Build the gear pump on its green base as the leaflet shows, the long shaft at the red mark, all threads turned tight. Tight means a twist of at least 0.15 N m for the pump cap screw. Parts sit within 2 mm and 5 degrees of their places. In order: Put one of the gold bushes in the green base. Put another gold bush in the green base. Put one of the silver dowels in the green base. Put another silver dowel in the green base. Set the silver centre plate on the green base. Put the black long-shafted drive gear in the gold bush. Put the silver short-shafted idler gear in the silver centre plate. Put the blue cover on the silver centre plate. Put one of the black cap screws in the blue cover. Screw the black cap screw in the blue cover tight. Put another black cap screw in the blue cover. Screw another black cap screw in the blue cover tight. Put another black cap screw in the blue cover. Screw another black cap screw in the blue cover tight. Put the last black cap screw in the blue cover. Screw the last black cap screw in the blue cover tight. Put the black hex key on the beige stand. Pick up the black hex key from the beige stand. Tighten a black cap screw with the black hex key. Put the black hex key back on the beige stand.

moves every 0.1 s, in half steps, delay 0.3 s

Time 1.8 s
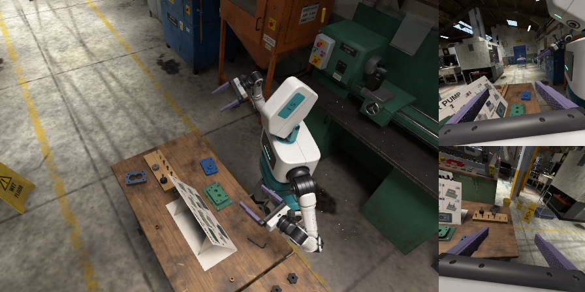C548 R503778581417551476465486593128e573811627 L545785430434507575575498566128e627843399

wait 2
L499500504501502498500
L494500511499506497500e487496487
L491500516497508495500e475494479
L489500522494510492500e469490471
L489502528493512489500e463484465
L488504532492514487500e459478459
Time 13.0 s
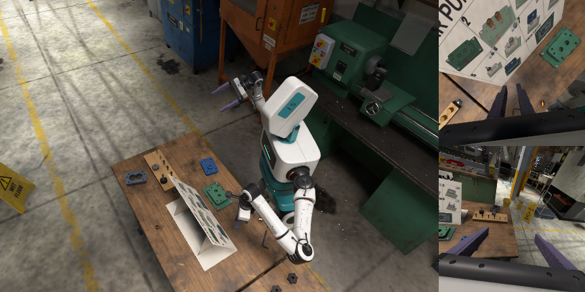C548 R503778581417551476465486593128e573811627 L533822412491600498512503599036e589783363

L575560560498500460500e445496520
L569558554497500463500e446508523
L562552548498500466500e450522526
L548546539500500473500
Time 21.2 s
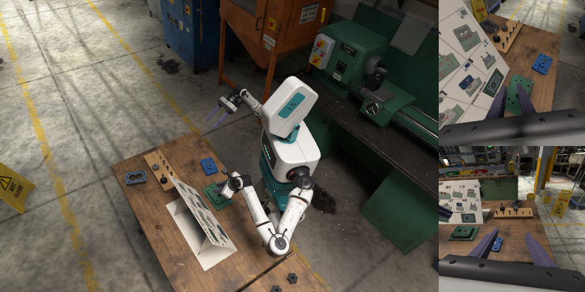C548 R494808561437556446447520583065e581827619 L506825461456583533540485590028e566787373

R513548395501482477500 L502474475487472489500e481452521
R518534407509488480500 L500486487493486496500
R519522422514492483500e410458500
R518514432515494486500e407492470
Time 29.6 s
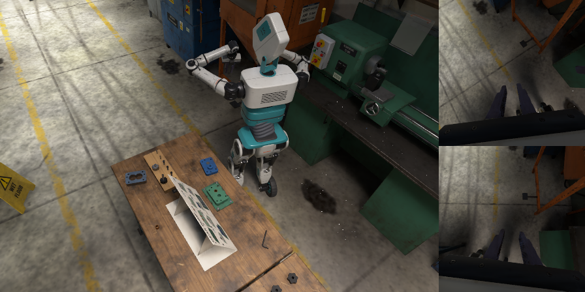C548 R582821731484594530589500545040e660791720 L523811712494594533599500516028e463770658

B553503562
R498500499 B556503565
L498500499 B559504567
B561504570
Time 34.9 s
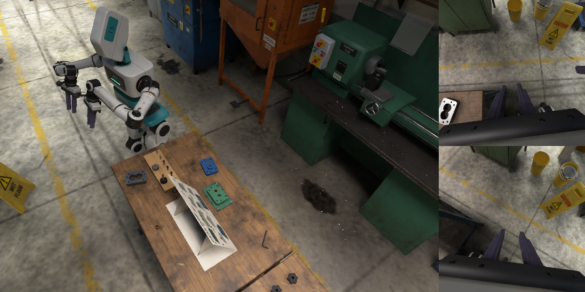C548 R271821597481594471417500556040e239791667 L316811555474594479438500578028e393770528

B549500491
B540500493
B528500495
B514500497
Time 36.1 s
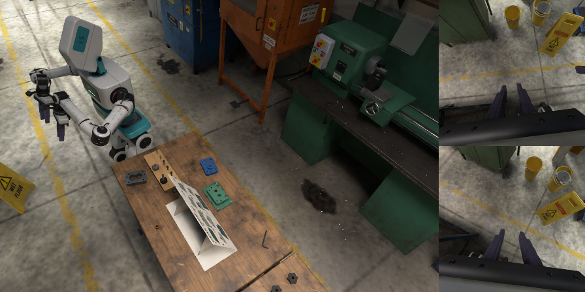C548 R241821574480594473420500560040e213791645 L284811529473594480442500581028e360770499

L550512464503486499500
L574518446504480499500
L591524435503474497500
L597526428504472495500
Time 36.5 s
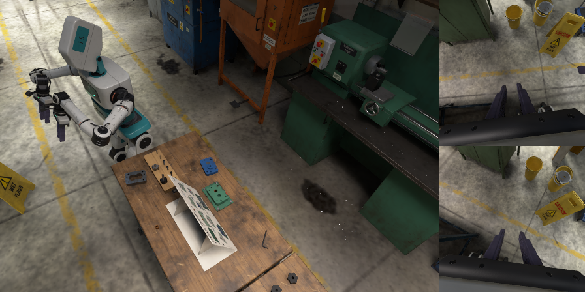C548 R241821574480594472420500560040e213791645 L286812528474594480439500579029e362770499

L599524427504472495500
L601524428501472496500
L601524430501470496500
L599524429501470496500
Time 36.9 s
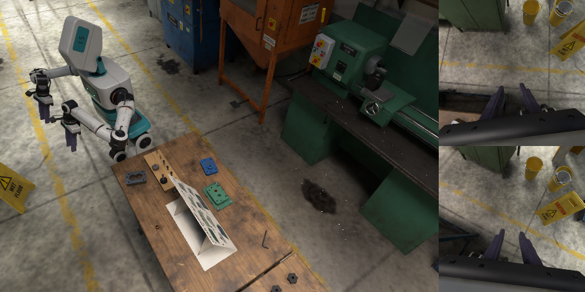C548 R241821573480594472420500560040e213791645 L305817514479595478426499567043e384775499

L597524427499470496500
L599524427499470496500
L599524427499470497500
L599524427499472497500
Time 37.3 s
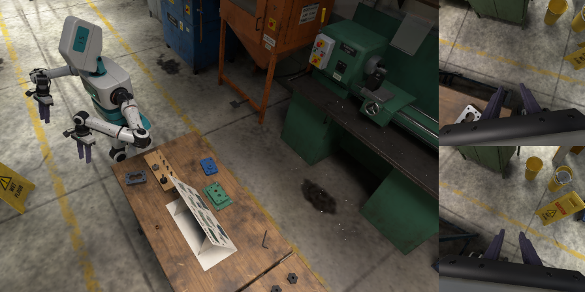C548 R241821574480594472420500560040e213791645 L328822498486596476413500549043e409778506

L599524429499472497500
L599524429496470499500
L599524427496470499500e537500535
L599522427496472499500
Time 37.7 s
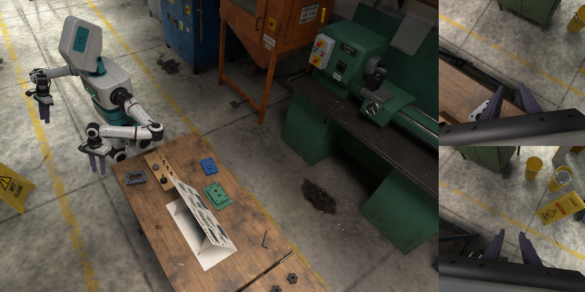C548 R241821574480594472420500560040e213791645 L350828481494596474404502528043e425777518

L597522427494472498500
L599524427494470498500
L599524427494470498500
L599522427494470498500
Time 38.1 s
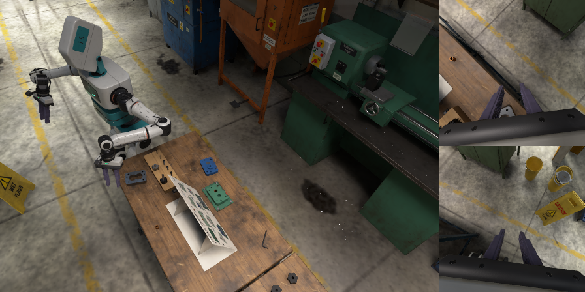C548 R241821574480594472420500560040e213791645 L372833465501596472400502506043e433777527

L597522428492472498500
L597524428492472499500e495508490
L596526426492472499500
L593528427490472499500
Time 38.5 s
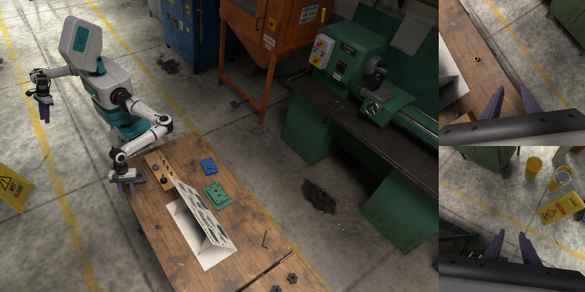C548 R241821574480594472420500560040e213791645 L395838449509595470402503482043e435775529

L587532434490474499500
L571530443492480499500
L554528457494484500500
L535530469494488500500
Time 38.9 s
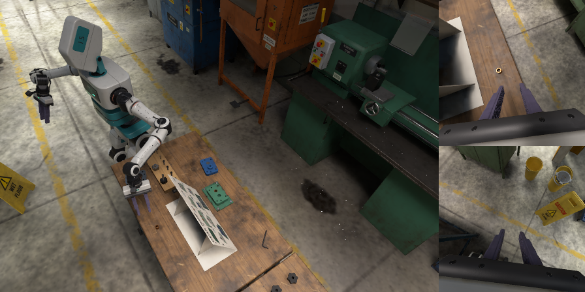C548 R241821573480594472420500560040e213791645 L417844433516593467408502461043e432777525

L519528481496494499500
L508518490498498499500
hold
hold
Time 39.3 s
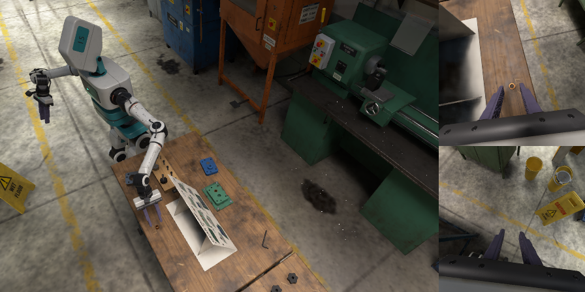C548 R241821573480594472420500560040e213791645 L431851423520592466414500449043e427778520

hold
L496516501
L493528502
L493520502
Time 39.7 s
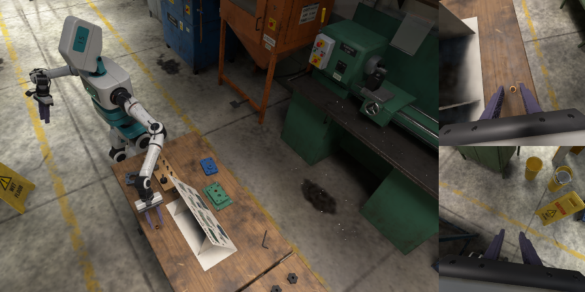C548 R241821574480594473420500560040e213791645 L432853422521591465414500449043e426779519

L497506501
hold
L500500500
L500500500500500500466
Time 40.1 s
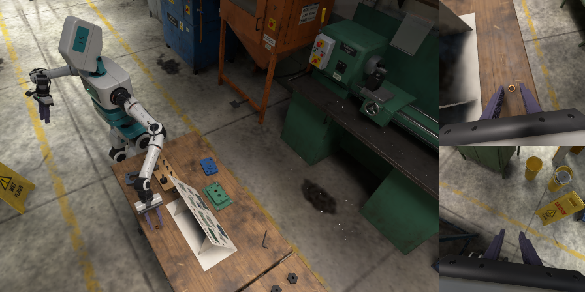C548 R241821573480594473420500560040e213791645 L431857422521591465414500449043e426779518

hold
hold
hold
hold
hold
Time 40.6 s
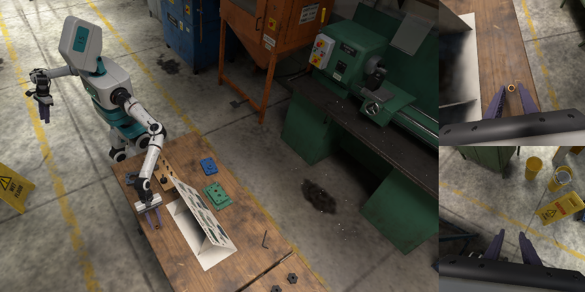C548 R241821574480594473420500560040e213791645 L431857422521591465414500449025e426779519

hold
hold
L500500500500500500510
L500500500500500500506
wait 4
L500502500
L500504500
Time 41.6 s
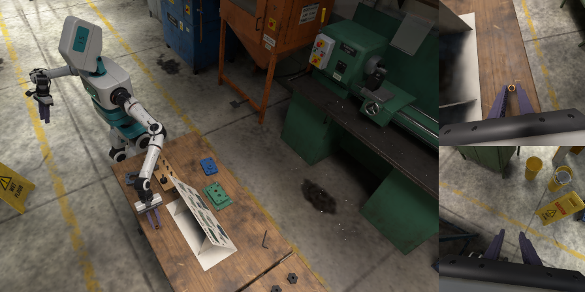C548 R241821574480594473420500560040e213791645 L431857422521591465414500449025e426779519

L500506500500500500475
hold
hold
hold
hold
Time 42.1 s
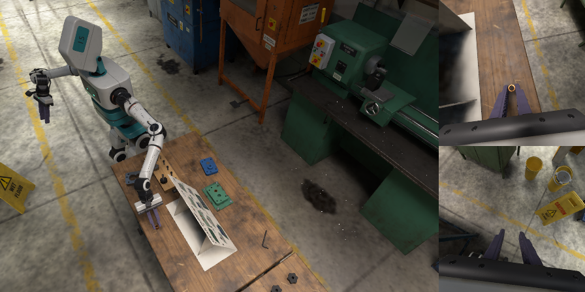C548 R241821574480594473420500560040e213791645 L431858422521591465414500449019e426779518

hold
L489478509502502501500
L472456520503508499500
L450450536504514499500
L428456554506520500500
L412464564508524501500e527496528
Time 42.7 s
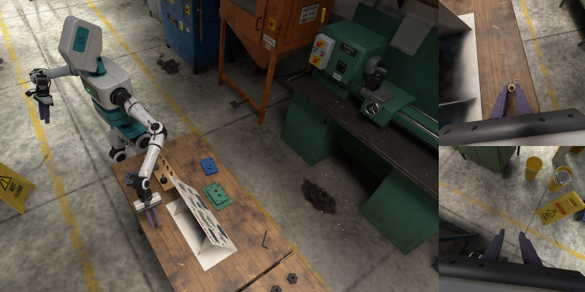C548 R241821573480594473420500560040e213791645 L429855423520591465413500450019e426779519

L404472570510528501500
L401478571508528501500
L401482573508528501500
L401482573508528501500
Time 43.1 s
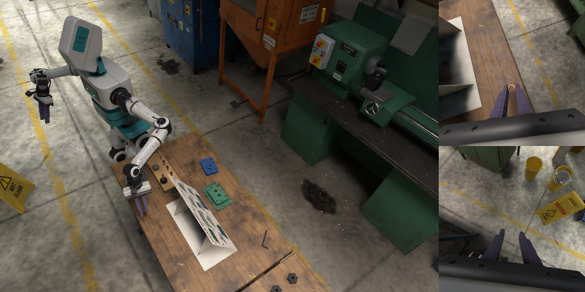C548 R241821574480594473420500560040e213791645 L412845436515593466406502465019e433777526

L401484573508530502500
L401484573508530502500
L401484573508528502500e490510484
L399484572506528502500
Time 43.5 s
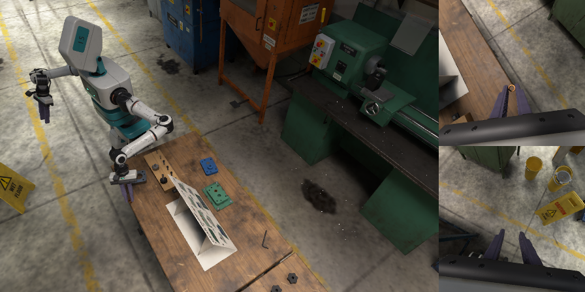C548 R241821574480594473420500560040e213791645 L390841452508594468401504486019e435775529

L399482572506530502500
L398484574506530502500
L399484572504530501500
L401482573504530501500
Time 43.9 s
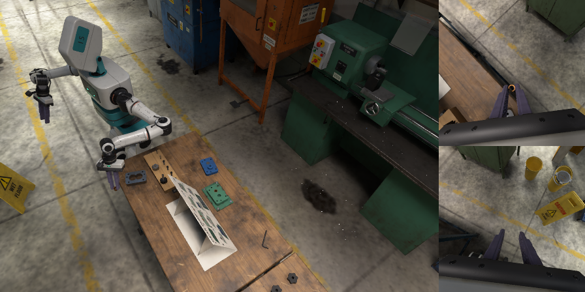C548 R241821573480594473420500560040e213791645 L368837468501595470400503508019e433777527

L401482573503530503500
L401482571501528503500
L401482571501528503500
L401482571501530504500e419500451
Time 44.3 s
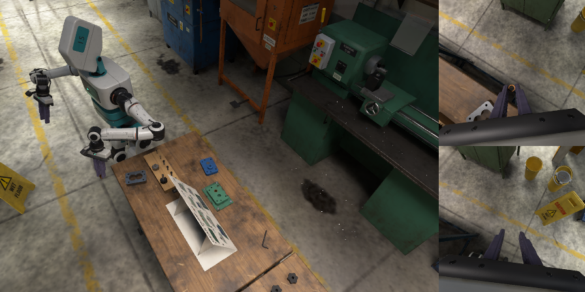C548 R241821574480594473420500560040e213791645 L346833484493596473405502531019e425778518

Re500498500 L401482571499530504500e412494454
L401482571499528504500e404494458
L401482573499528504500e393494465
L401482573499530504500e388492474
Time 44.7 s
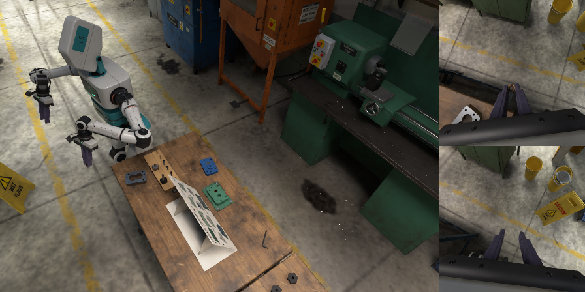C548 R241821573480594473420500560040e213791645 L324829500486596475414500552019e409779506

L403482572499530504500e387492484
L409482567499528504500e395492493
L417484561496524505500e407486501
L436488547496518505500e431488505
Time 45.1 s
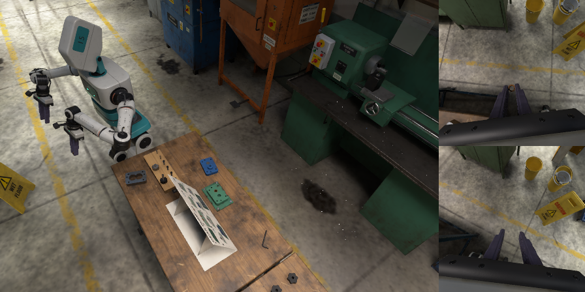C548 R241821574480594473420500560040e213791645 L302825516479595478428500569019e384777498

L459490529499512504500e458494505
L481496513e480498504
L494500504e496504499
L500500500
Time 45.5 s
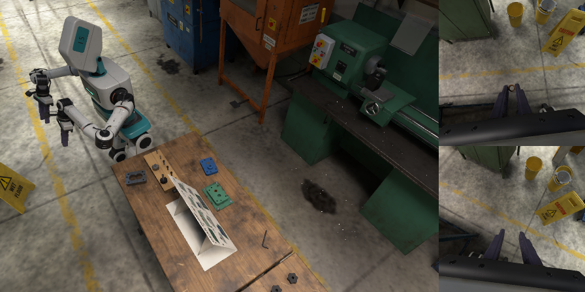C548 R241821574480594473420500560040e213791645 L285821529473594479440501580019e363775498

hold
hold
hold
B499500502
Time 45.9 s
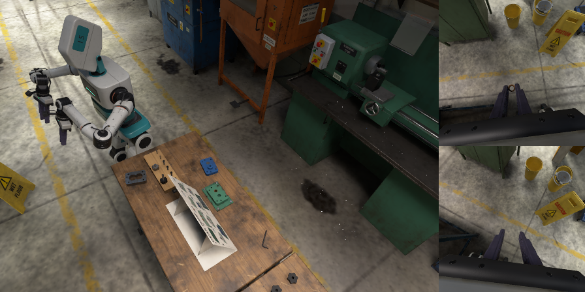C548 R241821574480594473420500560040e213791646 L284821530472594480441500581019e361775499

B496500506
B492500513
B488500520
B484500527
B480499533
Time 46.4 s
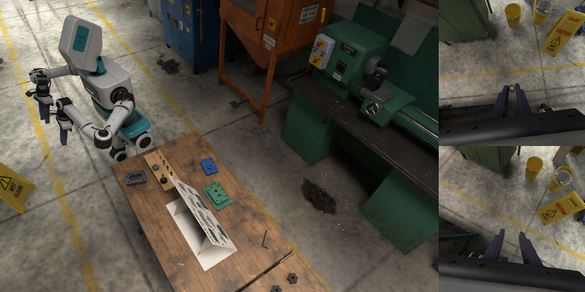C548 R241821573480594472419500559040e214791645 L285821529473594480441500580019e362775499

R503500499 B477499539
L502498501 B474499545
L503500499 B470499550
B467498556
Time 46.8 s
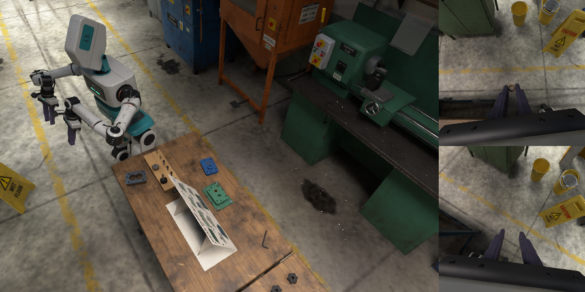C548 R251821570482594471415500552040e217791640 L298821530474594478434500575019e377775506

B464498561
B462498565
B460497568
B457497572
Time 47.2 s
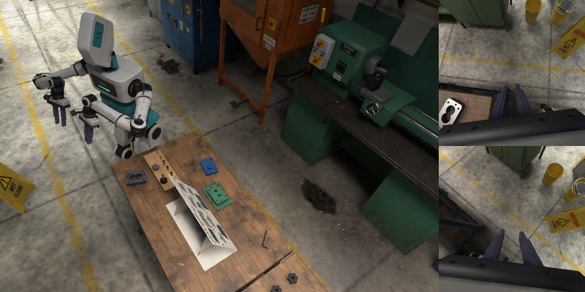C548 R270821567487594469408500539040e226791630 L322821535478594474423500564019e405775524

R500498500 B455497576
R502498501 B454497578
L502498501 B454496579
B453496581
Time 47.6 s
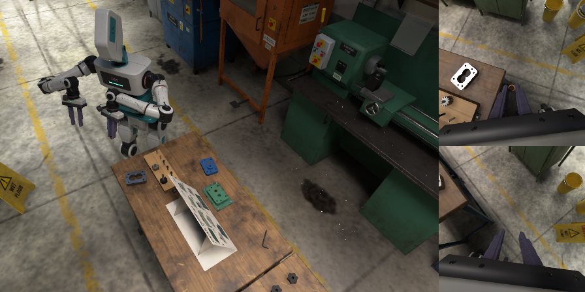C548 R295821568494594467402500518040e239791620 L354821547484594470412500547019e437775554

B452496582
B452497582
B452497581
B453496580
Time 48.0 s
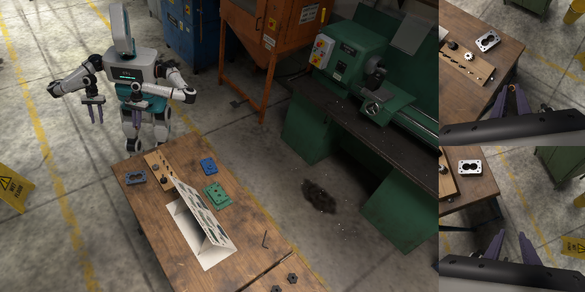C548 R325821575502594466400500493040e257791612 L386821570492594467403500523019e465775597

B454496579
L498500499501500498500 B455497577
B456497574
B458497571
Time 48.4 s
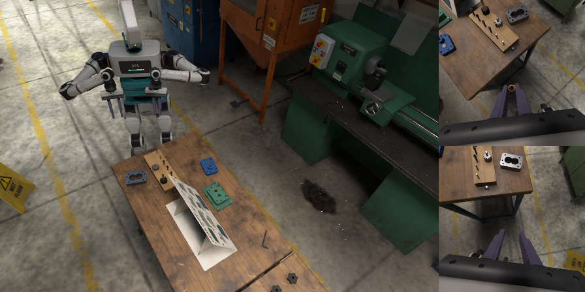C548 R352821590511594468405500468040e277791608 L413821601500594466400499498019e482775646

R498500499 B461498568
B463498564
B465498559
L498500499 B468498554
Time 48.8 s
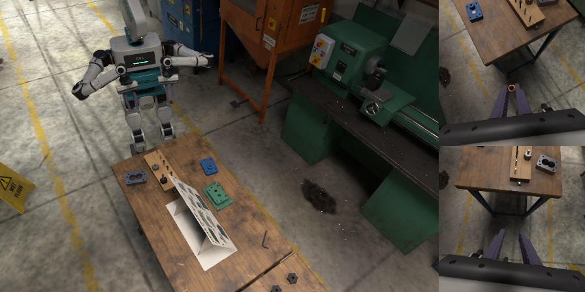C548 R372821609518594471415500447040e295791610 L429821634509594467403500475019e485775694

R498500499 B472499548
B475499542
B479499537
R498500499 B482500531
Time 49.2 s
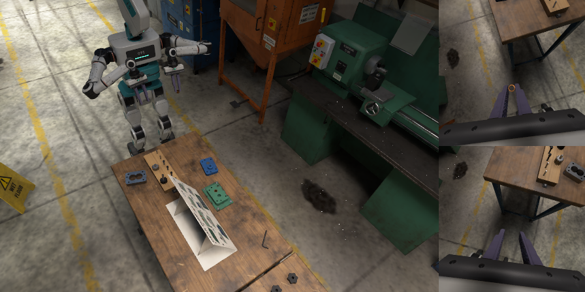C548 R385821628523594475426500432040e309791614 L436821662515594469410500457019e481775732

B486500524
L501500498 B490500517
R499500497 L499500496 B494500511
hold
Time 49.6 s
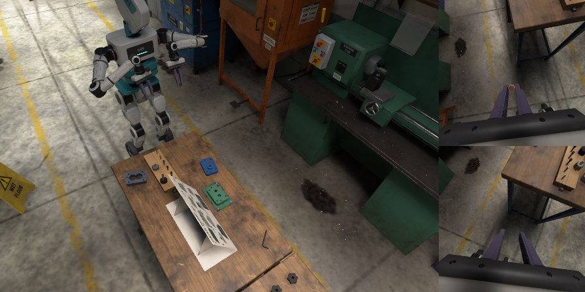C548 R391821641526594478435500424040e318791618 L438821681518594471415500447019e474775755

B504500506
B512500514
R503502499 B521500524
R504502499 L502502501 B529501533
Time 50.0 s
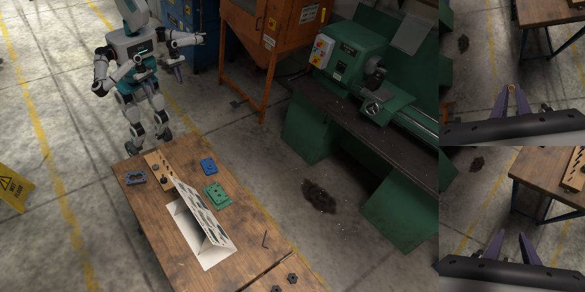C548 R393821644527594479438500422040e320791619 L438821686519594472417500444019e471775762

L502502501 B537502542
B544502550
B550502558
L502502501 B556503564
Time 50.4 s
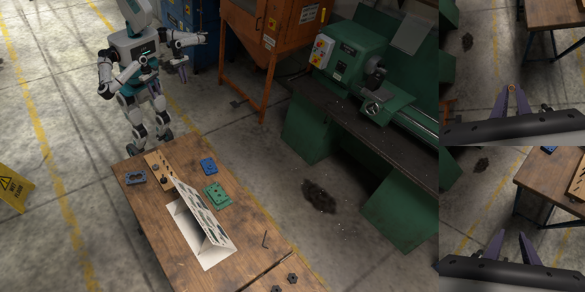C548 R406821642528594481443500418040e335791612 L448821687522594473421500438019e476775764

R502500501 B560504569
B564505573
B566505576
B567505577
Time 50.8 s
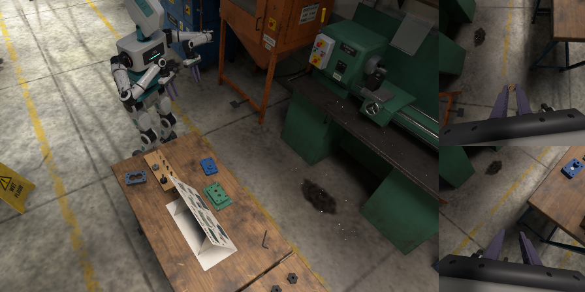C548 R439821640531594486459500409040e375791598 L473821691526594478434500425019e487775773

B567505577
R499500502 B566505576
B564504574
R499500502 B562504571
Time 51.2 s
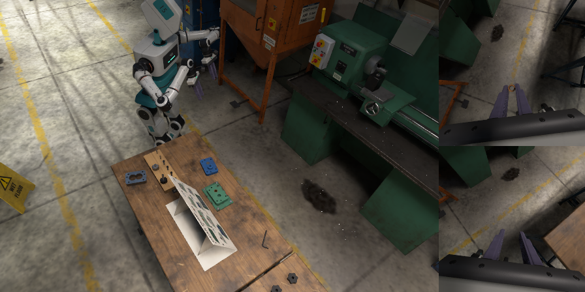C548 R483821646533594494481500402040e431791590 L504821704530594484453500412019e498775787

B558504566
B552503560
B546502554
B540502546
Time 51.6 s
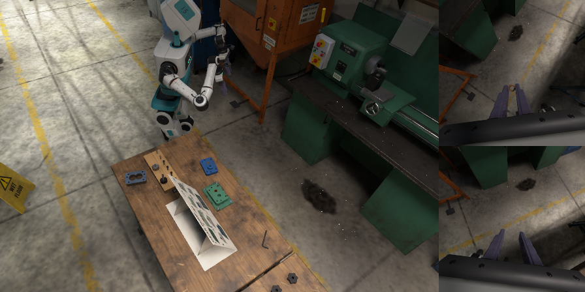C548 R524821663534594502504500400040e486791596 L531821724533594492474500403019e507775803

B532501537
B524500528
R497498497 B516500518
L499498497 B508500508
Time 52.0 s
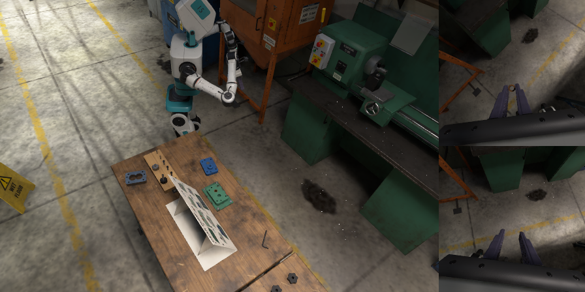C548 R552821681533594507521500402040e525791608 L548821742534594497491500400019e510775816

B503500500
L499498497 B506500492
B513500485
B520500479
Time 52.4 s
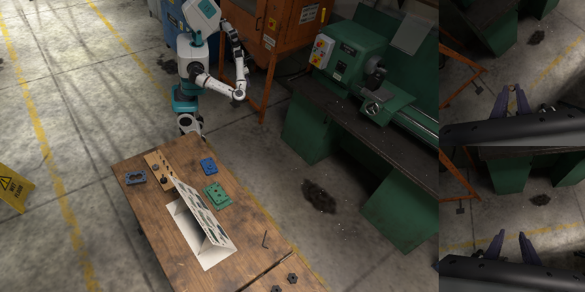C548 R561821688532594509527500404040e539791614 L553821749534594499497500400019e511775820

R503502499 B526499472
R501500498 L501500498500502500500 B531499465
B536499459
B541498454
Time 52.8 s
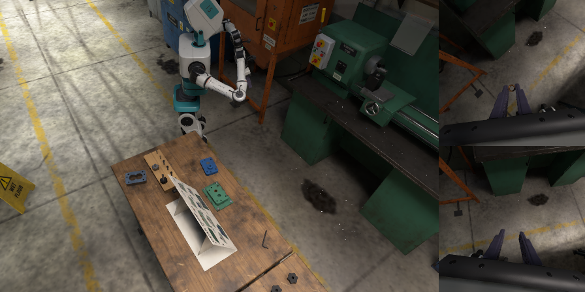C548 R565821684533594508523500403040e540791611 L560821745534594498493500400019e521775818

B546497448
R501502498 B551497443
B555497438
B558497434
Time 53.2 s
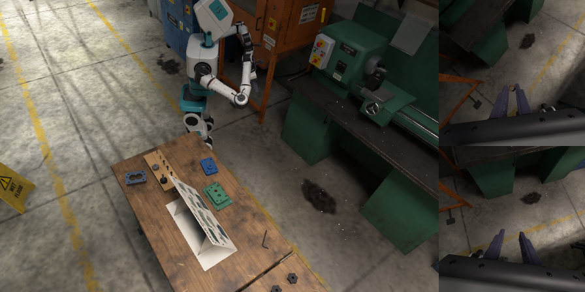C548 R577821670534594504511500401040e543791601 L580821732534594493480500402019e550775809

L501500498 B561496430
R499500497 B564496427
B567495424
B569495422
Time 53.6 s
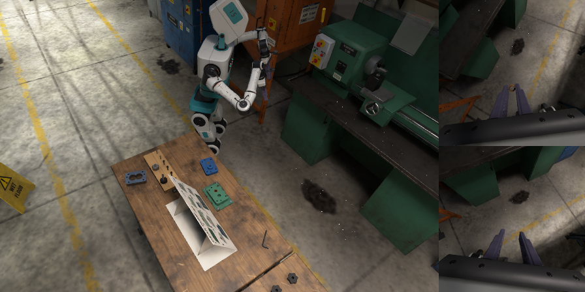C548 R592821647534594497492500400040e545791586 L607821707532594487462500408019e593775788

B570495420
B570495419
B570494419
B571494420
